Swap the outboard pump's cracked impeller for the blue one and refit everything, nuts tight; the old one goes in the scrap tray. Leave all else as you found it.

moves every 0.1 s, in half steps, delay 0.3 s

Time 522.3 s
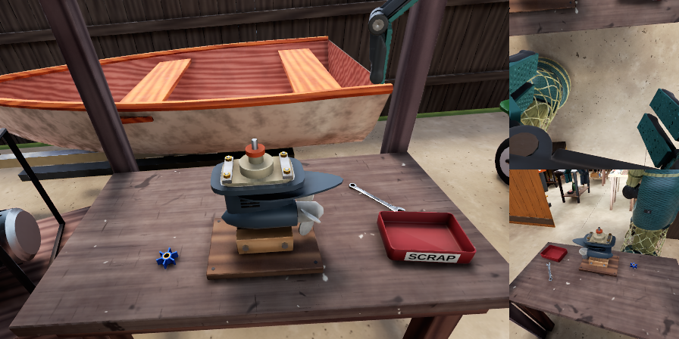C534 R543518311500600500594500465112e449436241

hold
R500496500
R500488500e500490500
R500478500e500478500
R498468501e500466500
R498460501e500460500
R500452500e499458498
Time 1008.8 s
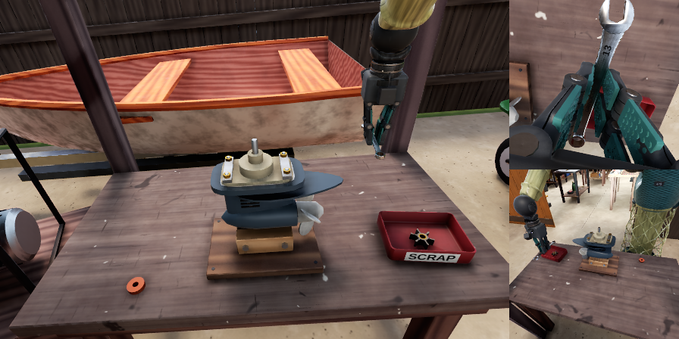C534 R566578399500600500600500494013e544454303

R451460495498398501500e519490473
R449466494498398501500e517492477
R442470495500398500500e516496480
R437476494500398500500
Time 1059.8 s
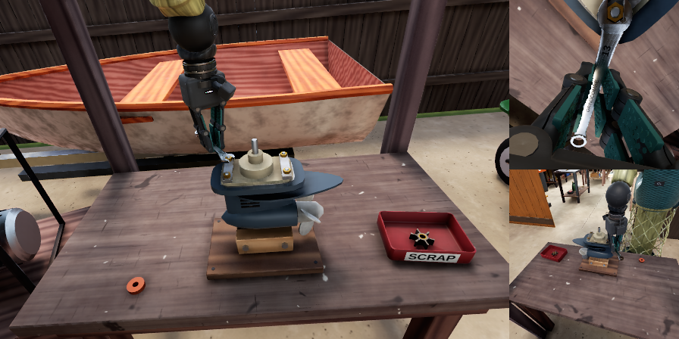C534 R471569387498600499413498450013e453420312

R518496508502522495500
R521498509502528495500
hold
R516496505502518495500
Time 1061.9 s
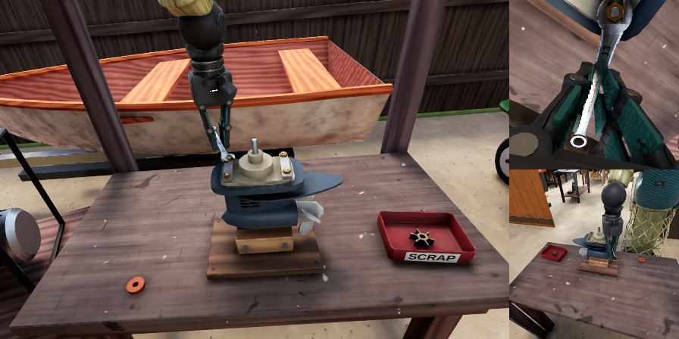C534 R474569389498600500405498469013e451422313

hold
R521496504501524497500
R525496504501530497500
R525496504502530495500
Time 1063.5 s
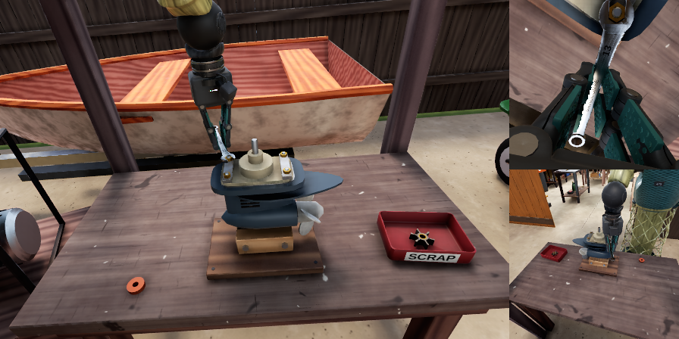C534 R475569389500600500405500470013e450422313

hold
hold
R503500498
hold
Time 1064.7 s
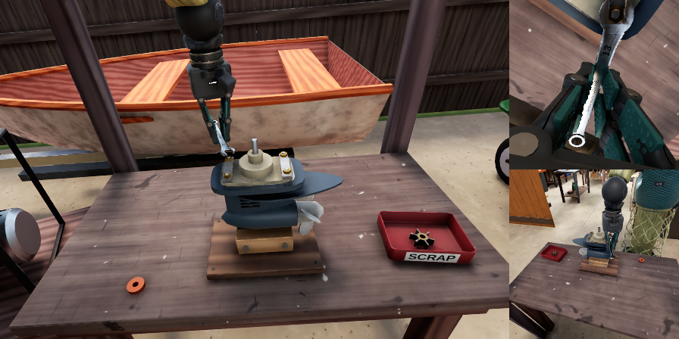C534 R476564389500600500405500470013e449420311

R607498511500492500500
R609504510500492500500e585512512
R606508510500492500500
R608510509502492499500
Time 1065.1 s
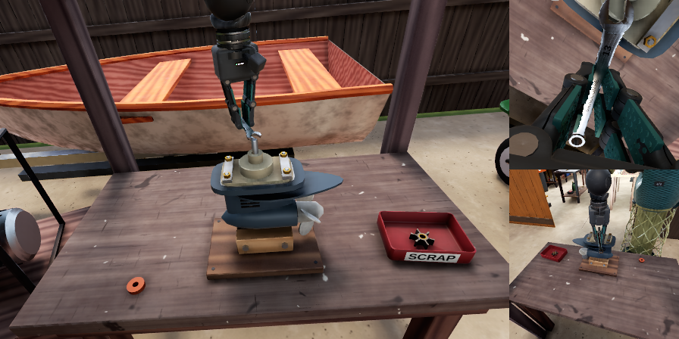C534 R492558391500600500406500467013e457417310

R606516510502492499500
R604518511502492499500
R603526509499490498500
R603530509499490498500
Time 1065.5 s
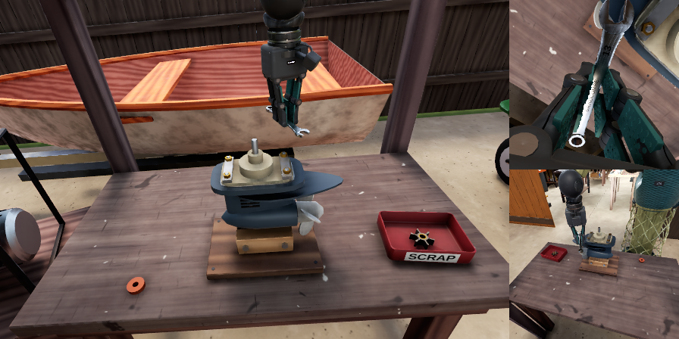C534 R516560394500600500408500461013e476421313

R602538510502490499500e580548508
R597544510502492499500e582554507
R593552508502492499500e572560510
R587560509502490499500e567568513
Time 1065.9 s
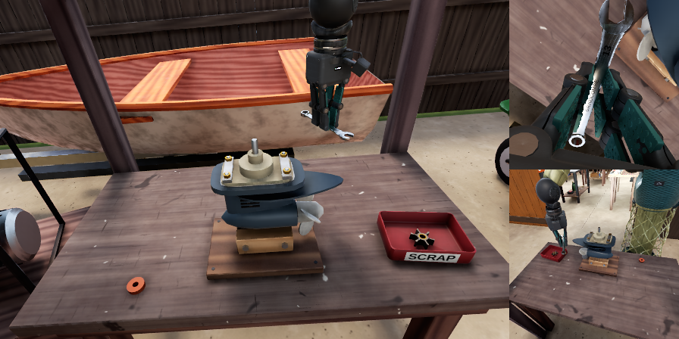C534 R538567396500600499411500454013e491430316

R580570508502490499500
R572578506502492499500
R563586506502492499500
R554592507502492499500
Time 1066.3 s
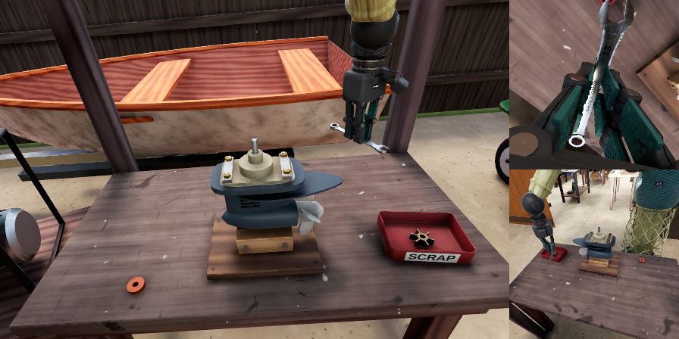C534 R559579399500600500414500448013e508443319

R541600504502492499500
R530602504502492499500
R520602503502492499500
R511598503502494499500
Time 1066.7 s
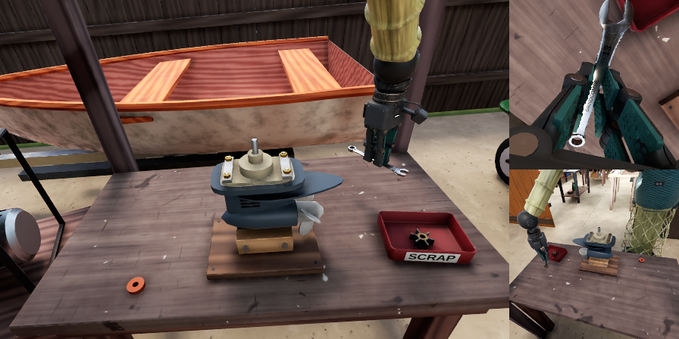C534 R573598400500600500418500443013e520462322

R503580501502496499500
R498556501
R497534502
R496520500
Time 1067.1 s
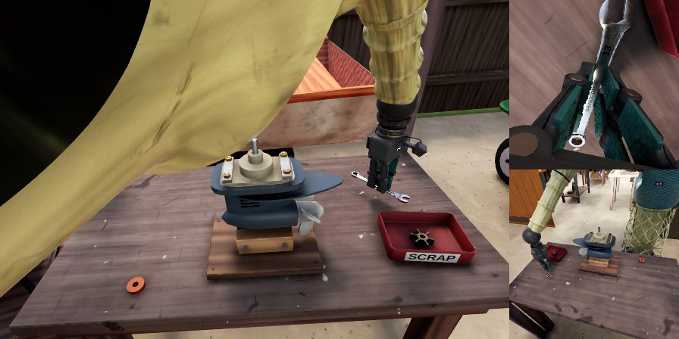C534 R577620400500600500421500439013e525483325

R497514499
R497512499
R498508501
R498500501500498500519
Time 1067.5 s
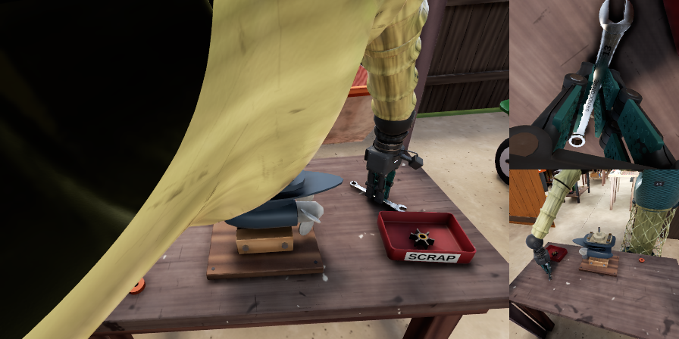C534 R577627401500600501421501439013e525491325

hold
R498500501500500500500
hold
hold
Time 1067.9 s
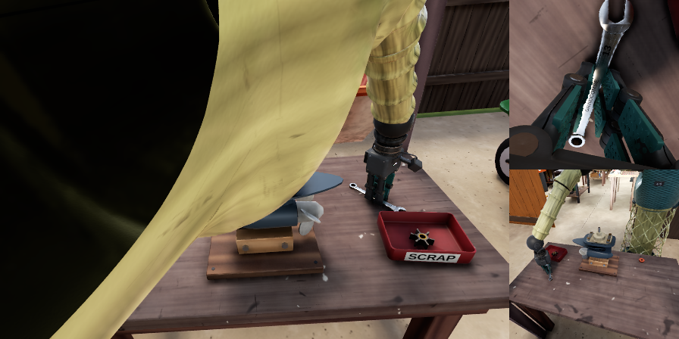C534 R577629401500600500421500438019e526492325

hold
R500492500
R500478500500498500500
R497448499500488500500e508456493
R495422498500474500527e508430486
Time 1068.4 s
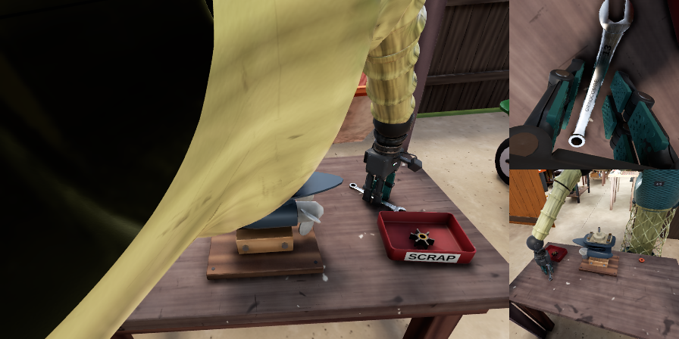C534 R577629401500600500421500438032e525492326

R494400497500464500500e505412481
R490390494499456498500e503404477
R485390494499452498500
R480390493498450501500
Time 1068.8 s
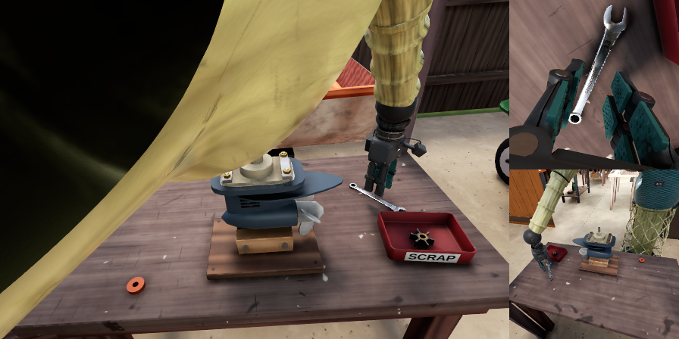C534 R577616401500600501430500428040e526483324

R474390490498446501500
R467392486498444501500
R459396484498442501500
R451398482497438499500
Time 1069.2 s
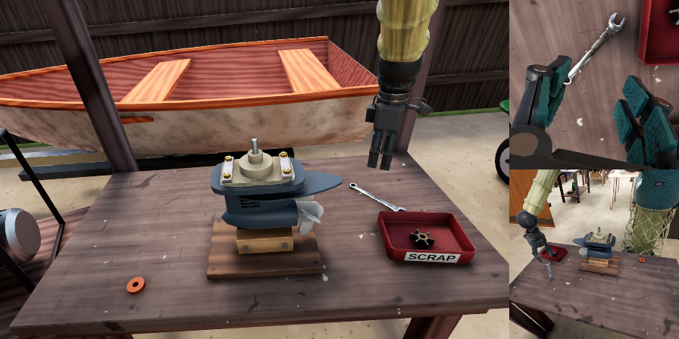C534 R573593399500600501461501408059e527462318

R443404479499436498500
R436410476498436501500e499420445
R427418472498434501500e501428444
R422426470498432501500e497432445
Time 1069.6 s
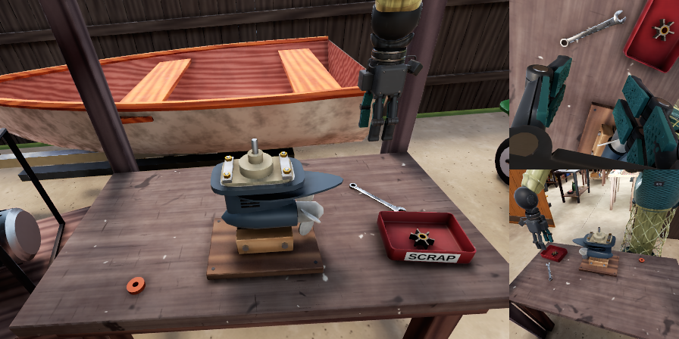C534 R564570395501600501505501400059e526442309

R414436468498430501500e494438448
R408442466498428501500e495444450
R403452462497428499500e497452454
R401462461497428499500
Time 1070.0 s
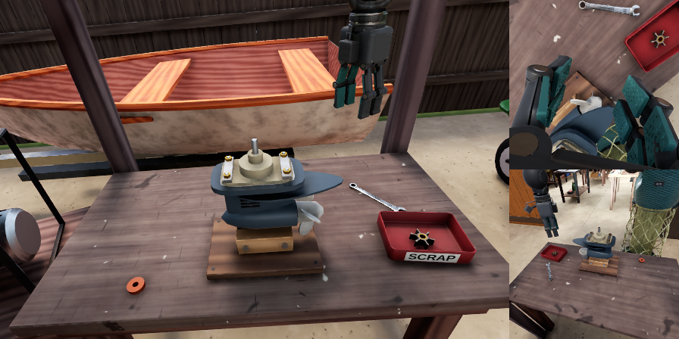C534 R548553389501600501552501415059e525425297

R399470462498426501500
R396478462497426502500
R395484460497426502500
R395490460498424501500e508488477
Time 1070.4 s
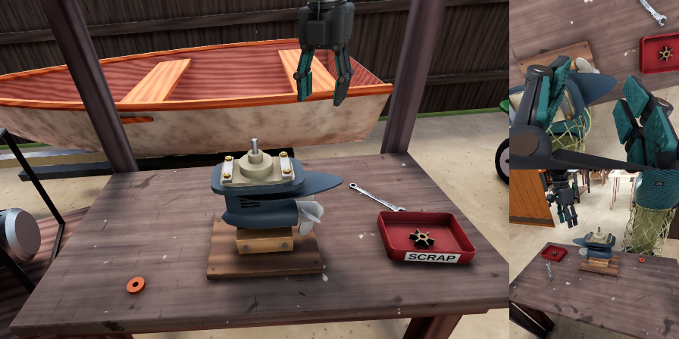C534 R527544381501600501589499455059e524413287

R394496461498424501500e509494483
R394500461498426501500e506498490
R395506460498426501500
R396510462499426503500
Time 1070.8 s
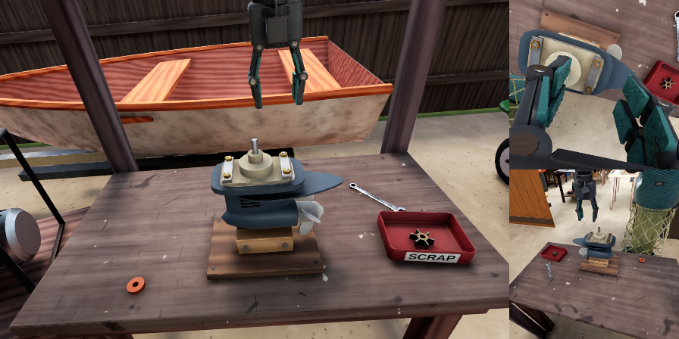C534 R505540372501600500599499510059e524408280

R396516462499426503500
R398522461498426501500
R397530463498426501500e492518532
R400536464498428501500e492526539
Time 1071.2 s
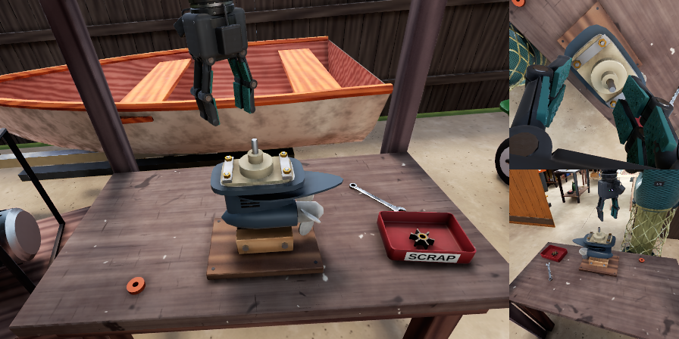C534 R482542363501600501578499562059e523408280

R404546464498430501500e485528547
R407554465499430503500
R414562468499434503500
R420570471499434503500
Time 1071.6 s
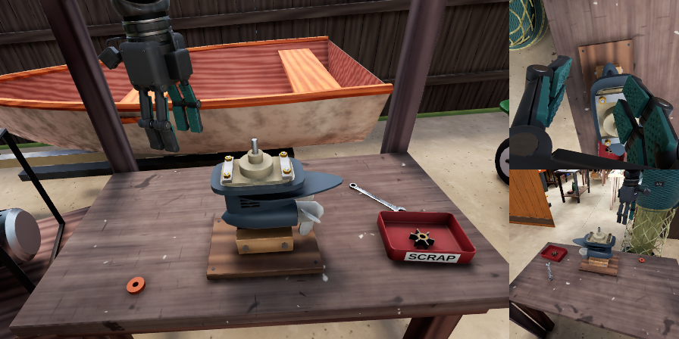C534 R460549354501600500533499594059e520411286

R428580474498434501500
R436588476500436500500e459558571
R444594478501440502500
R453598481499442503500
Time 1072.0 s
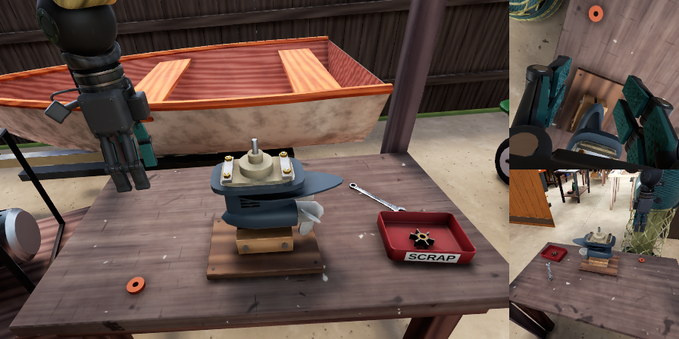C534 R442563347501600500482500598059e512418299

R462602485500444500500
R468606488500446500500e455576564
R475608491501448502500e466582558
R483608494501452502500e465582552
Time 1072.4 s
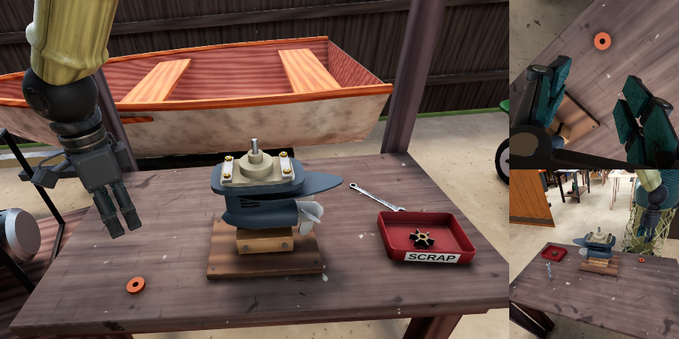C534 R431584342501600500440501580059e502431314

R488606495501456502500e463580545
R492600498500460500500e465576540
R497578499500470500500e473560529
R499552498501482502500e482540517
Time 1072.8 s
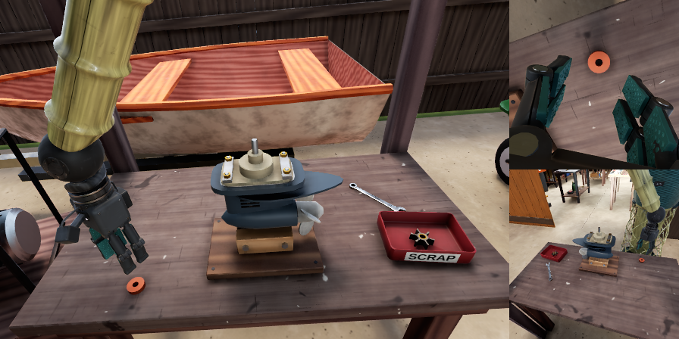C534 R426608340501600500415501552059e493449327

R500524500503490501500e492520507
R500506500
hold
hold
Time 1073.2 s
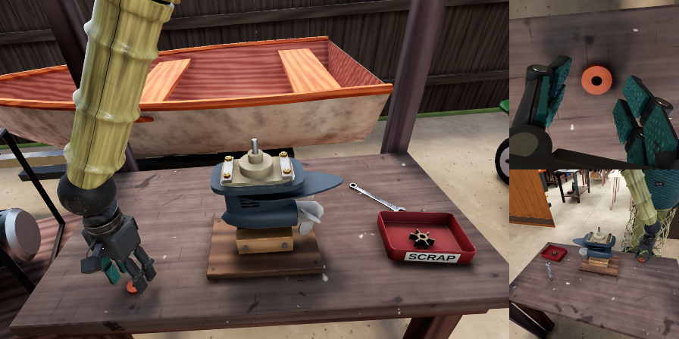C534 R425623340500600500406500534059e487462333

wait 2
R497502499500502500492
R496508500
R496524500
R498534501
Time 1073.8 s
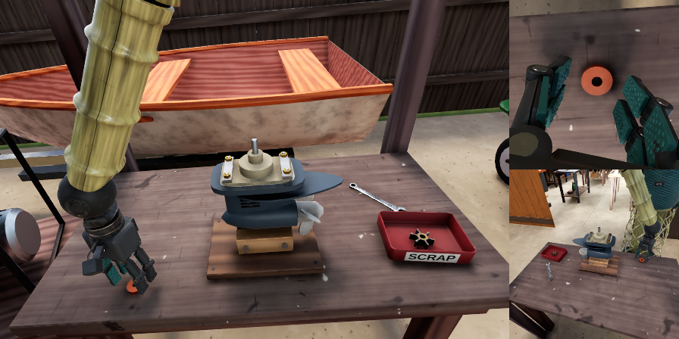C534 R425623340500600500406500533059e486463333

R500526500
hold
hold
hold
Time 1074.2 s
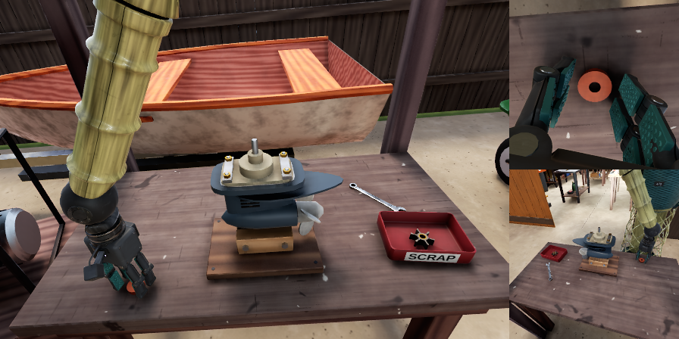C534 R424628340500600500406500534051e485466335

R500500500500500500460
R500500500500500500460
R500500500500500500460
R500500500500500500467
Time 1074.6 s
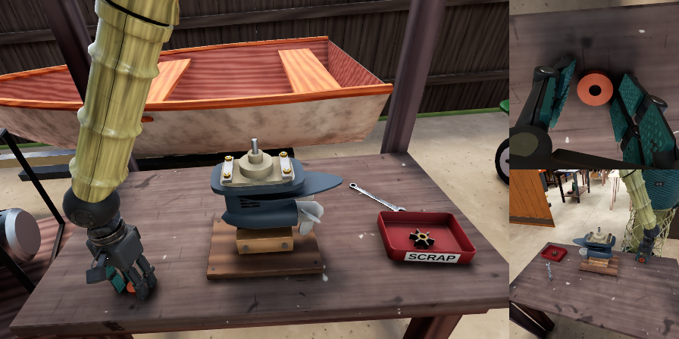C534 R424629340500600500406500534051e484467335

hold
hold
hold
hold
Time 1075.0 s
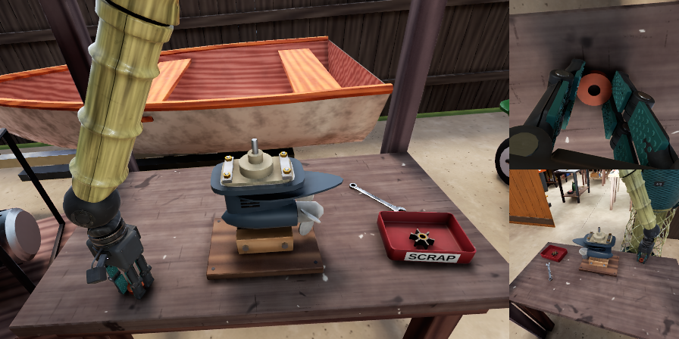C534 R424629340500600500406500534032e484467335

R499490498
R500478500
R500452500500502500500e517464486
R501424502500508500500e526442476
R506404503500512500500e534426467
R514396504497514499500e544422460
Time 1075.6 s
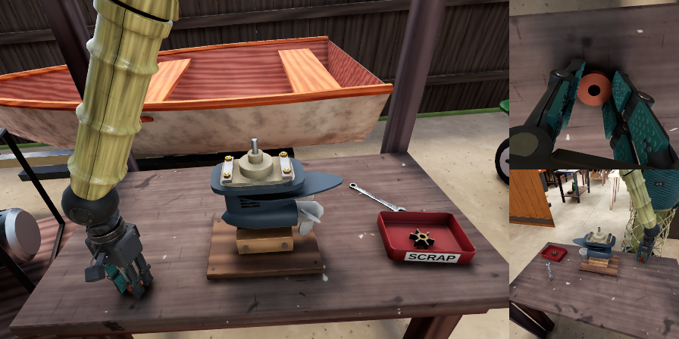C534 R424627340500600500406500534032e484465334

R516394505498516501500e552426453
R524394507500516500500e556428448
R533396509500518500500e560434444
R540400514497518499500e565440441
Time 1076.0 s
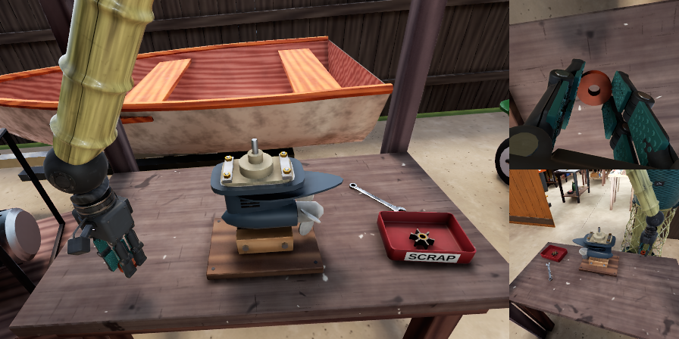C534 R426607341500600501409500541032e492450328

R551404517497520499500e572450437
R559410520500520500500e573456434
R568418524500520500500
R575426524499520498500
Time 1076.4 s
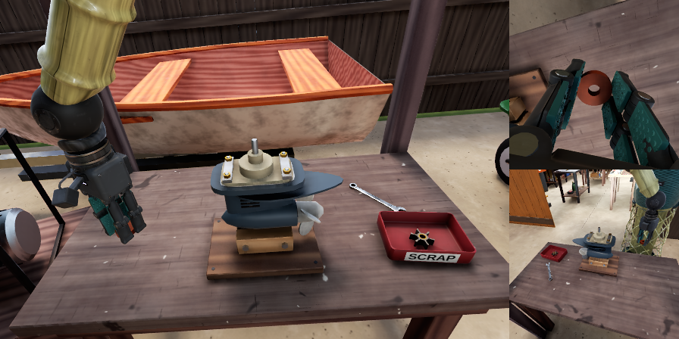C534 R433585343500600501415500553032e505435316

R584436527499520498500
R590444530500520500500e569490439
R595454532500520500500e569498443
R597464531499518498500e560502451
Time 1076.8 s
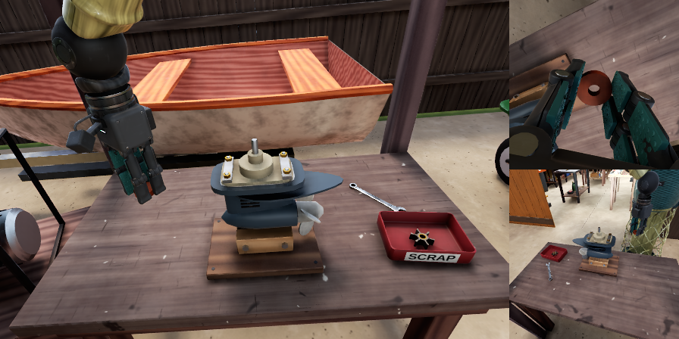C534 R447566348500600500424500565032e521427301

R599470534499518498500e554506454
R599478534499518498500e550510458
R601486533501514497500e544514464
R594492530502512499500
